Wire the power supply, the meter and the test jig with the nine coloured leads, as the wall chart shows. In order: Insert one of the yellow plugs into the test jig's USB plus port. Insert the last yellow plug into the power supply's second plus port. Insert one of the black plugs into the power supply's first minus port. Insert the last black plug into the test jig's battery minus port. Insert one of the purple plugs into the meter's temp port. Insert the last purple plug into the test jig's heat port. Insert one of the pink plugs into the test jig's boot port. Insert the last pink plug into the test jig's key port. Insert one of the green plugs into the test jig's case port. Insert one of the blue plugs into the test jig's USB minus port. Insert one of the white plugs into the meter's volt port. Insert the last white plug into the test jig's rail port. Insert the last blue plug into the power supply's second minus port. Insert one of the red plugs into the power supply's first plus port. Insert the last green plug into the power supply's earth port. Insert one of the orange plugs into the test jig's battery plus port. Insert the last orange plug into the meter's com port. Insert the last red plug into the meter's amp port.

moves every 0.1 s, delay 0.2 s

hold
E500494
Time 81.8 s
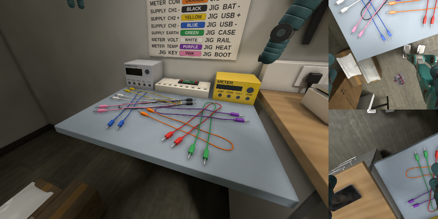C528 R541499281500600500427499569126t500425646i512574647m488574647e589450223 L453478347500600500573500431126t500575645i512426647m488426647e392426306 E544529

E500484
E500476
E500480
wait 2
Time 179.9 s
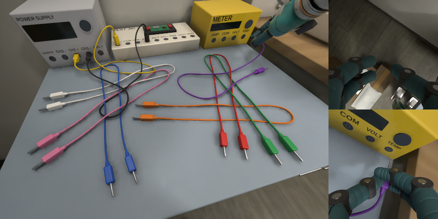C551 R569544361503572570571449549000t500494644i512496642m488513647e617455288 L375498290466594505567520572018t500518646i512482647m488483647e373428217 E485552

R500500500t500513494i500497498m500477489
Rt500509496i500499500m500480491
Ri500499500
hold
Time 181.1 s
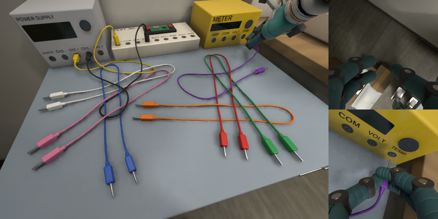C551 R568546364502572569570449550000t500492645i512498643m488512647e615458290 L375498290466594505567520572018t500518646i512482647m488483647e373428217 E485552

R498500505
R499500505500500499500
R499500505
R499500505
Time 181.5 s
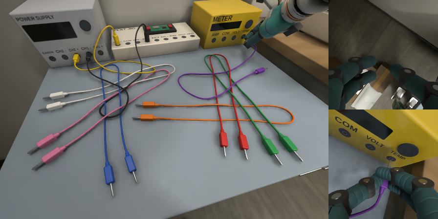C551 R567546366502572569570450550000t500492645i512498643m488512647e614458291 L375498290466594505567520572018t500518646i512482647m488483647e373428217 E485552

R499500505
R499499505
Rt500514493i500495497m500478489
Rt500518491i500493496m500476487
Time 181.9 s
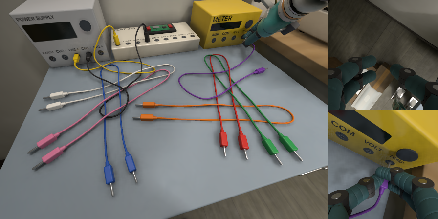C551 R567546368503572569570449550000t500492645i512498643m488512647e613458292 L375498290466594505567520572018t500518646i512482647m488483647e373428217 E485552

R500500500t500522488i500490494m500472485
hold
R500500501
hold
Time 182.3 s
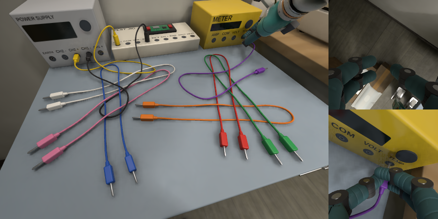C551 R567546368503572569570449550000t500492645i512496642m488512647e613458292 L375498290466594505567520572018t500518646i512482647m488483647e373428217 E485552

hold
hold
R500499503500500502500t500526484i500488492m500469482
R500499505499500505500t500527483i500487492m500468481
R499498507498500508500
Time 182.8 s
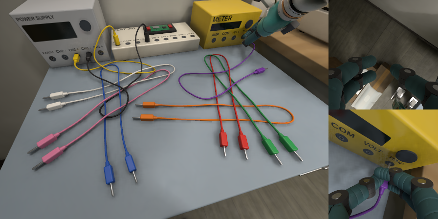C551 R567546368503572569570449550000t500492645i512496642m488512647e613458292 L375498290466594505567520572018t500518646i512482647m488483647e373428217 E485552

R499497507498500509500
R499498506
R498500506502500495500
R496502506504500486500
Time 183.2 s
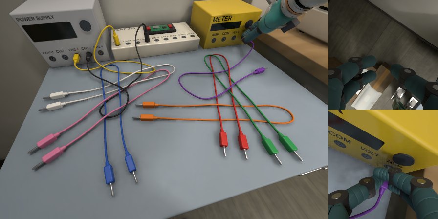C551 R566546369496574567574457552000t500493644i512495641m488512647e614458291 L375498290466594505567520572018t500518646i512482647m488483647e373428217 E485552

R497503506505500482500
R498502506504499487500
R500500506501499501500
R501498506498500513500
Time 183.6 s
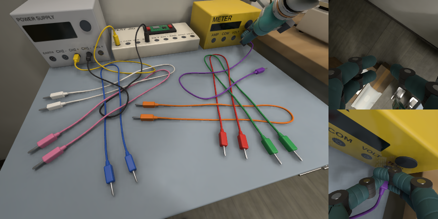C551 R566546370507571570567445550000t500493644i512495641m488512647e610460294 L375498290466594506567520572018t500518646i512482647m488483647e373428217 E485552

R501497506496500517500
R500497506497500513500
R499499505501500500500
R497500505504500488500
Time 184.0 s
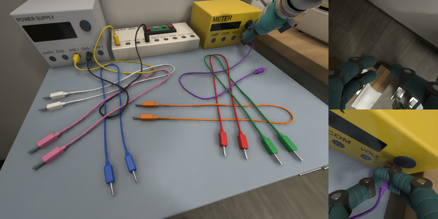C551 R566546370499573568573454551000t500493644i512495641m488512647e613459292 L375498290466594506567520572018t500518646i512482647m488483647e373428217 E485552

R496501505505499482500
R497500506504499487500
R499499506501500501500t500526484m500467480
R501498505498500513500
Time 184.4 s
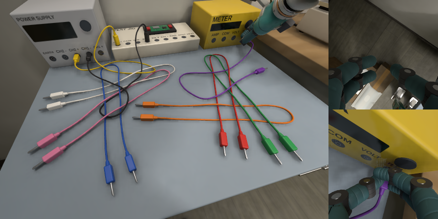C551 R566546370507571570567445550000t500493644i512495641m488512647e611460294 L375498290466594505567520572018t500518646i512482647m488483647e373428217 E485552

R502498505496500518500
R501499505497500513500
R499499505501500499500
R498500505503499490500
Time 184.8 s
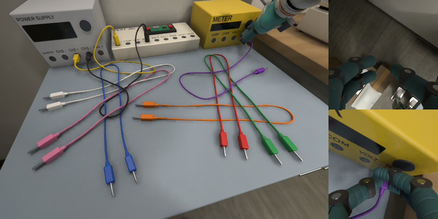C551 R566546371498573568573454551000t500493644i512495641m488512647e613459292 L375498290466594506567520572018t500518646i512482647m488483647e373428217 E485552

R498500505503499492500
hold
R499499505
hold
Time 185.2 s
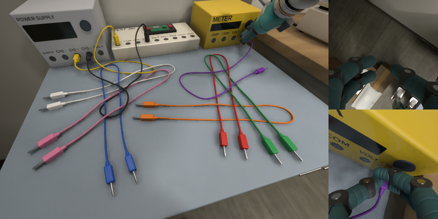C551 R566546371502572569570450551000t500493644i512495641m488512647e612460293 L375498290466594505567520572018t500518646i512482647m488483647e373428217 E485552

R499499504
R500499500
R500499498
R500499498500500500500
hold
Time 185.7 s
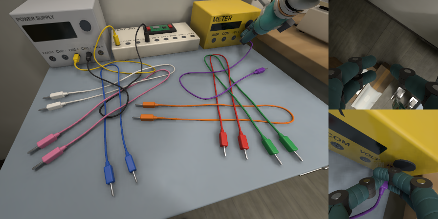C551 R566546371502572569570449550000t500493644i512495641m488512647e612460292 L375498290466594505567520572018t500518646i512482647m488483647e373428217 E485552

hold
Rt500516492i500493495m500478489
Rt500503499i500499499m500496499
Rt500499500i500501500m500501500
Rt500498500i500502500m500502500
Rt500497499i500503500m500503499
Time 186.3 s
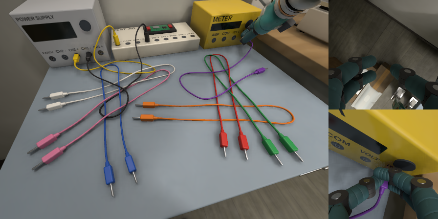C551 R566546371502572569570449550000t500492644i512496641m488513648e612460292 L375498290466594505567520572018t500518646i512482647m488483647e373428217 E485552

Rt500494500i500510501m500505499
Rt500493501i500515504m500505499
Rt500494501i500515504m500502499
Ri500511504m500499500
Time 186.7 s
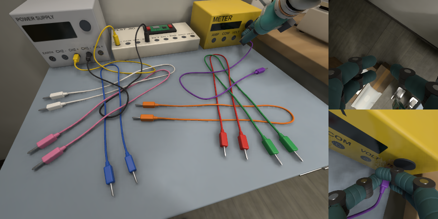C551 R566546370502572569570449550003t500489644i512499641m488517647e613460292 L375498290466594505567520572018t500518646i512482647m488483647e373428217 E485552

Rt500498500i500508502
Ri500508502
Ri500509503
Ri500510503
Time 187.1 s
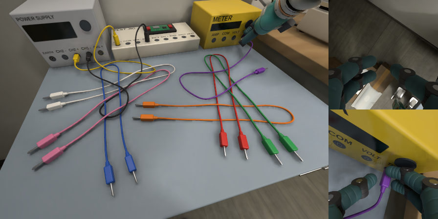C551 R566546370502572569570449551015t500482645i512512645m488518647e613460292 L375498290466594505567520572018t500518646i512482647m488483647e373428217 E485552

Ri500511503
R501495499i500511503
R501486493500501500500i500512504
R499478485499506502500i500510503
R497477476496517505500i500502501
R496480471494528508500i500495499e496489503
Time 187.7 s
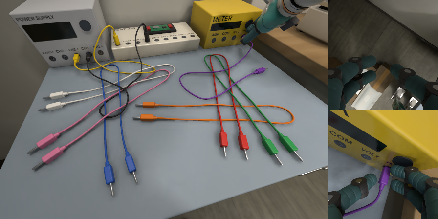C551 R566543369502572569570449550020t500482645i512520647m488518647e614458291 L375498290466594505567520572018t500518646i512482647m488483647e373428217 E485552

R496490470494536509500i500494498e489496510
R495498470495540508500i500495498e483504514
R495501468498542507500e480510516
R495500468501542505500e478512516
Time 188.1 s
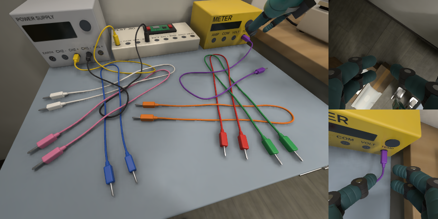C551 R565536357518578560589461524020t500482645i512520648m488517647e613454292 L375498290466594505567520572018t500518646i512482647m488483647e373428217 E485552

R495503467504542502500e475516518
R495503472507541500500
R496508478508537498500
R497514486507529498500
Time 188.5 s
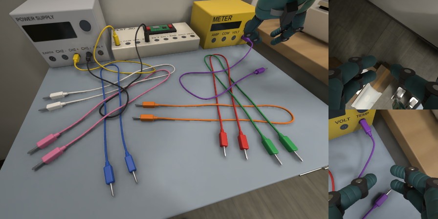C551 R564536343543580542589469468018t500482645i512518646m488517647e604459298 L375498290466594505567520572018t500518646i512482647m488483647e373428217 E485552

R499519493504516498500
R500518497502506499500
R500510500
R500503500500500500500
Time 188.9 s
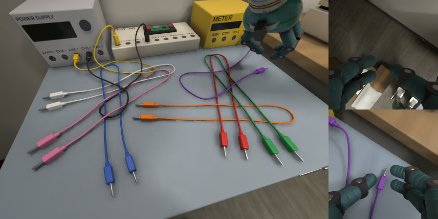C551 R563541336559576528568472432018t500482645i512518646m488517647e596468303 L375498290466594505567520572018t500518646i512482647m488483647e373428217 E485552

hold
hold
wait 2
R500502500
hold
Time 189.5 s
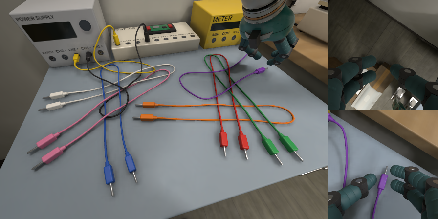C551 R563544336560575528567472431018t500482645i512518646m488517647e595469303 L375498290466594505567520572018t500518646i512482647m488483647e373428217 E485552

hold
hold
R500501500
R501503499
R501505499
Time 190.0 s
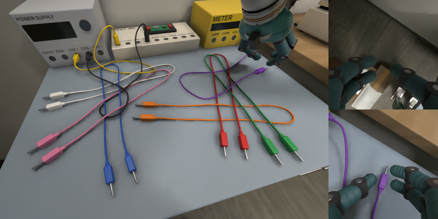C551 R563544336560575528567472431018t500482645i512518646m488517647e595470303 L375498290466594505567520572018t500518646i512482647m488483647e373428217 E485552

R501505499
R501505499
R501506499
R501506499
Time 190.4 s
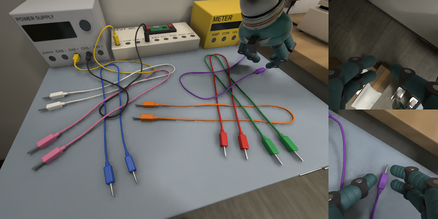C551 R564546335560575528567472431018t500482645i512518646m488517647e595470303 L375498290466594505567520572018t500518646i512482647m488483647e373428217 E485552

R500505499
R500505500
R500506500
R500506500
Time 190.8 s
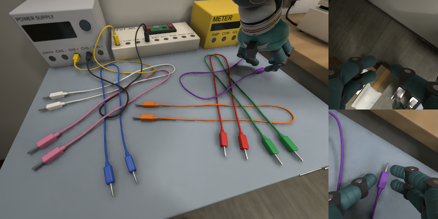C551 R564549335560575528567472431018t500482645i512518646m488517647e595472302 L375498290466594505567520572018t500518646i512482647m488483647e373428217 E485552

R500505500
R500505500
R500505500
R500506500t500499501
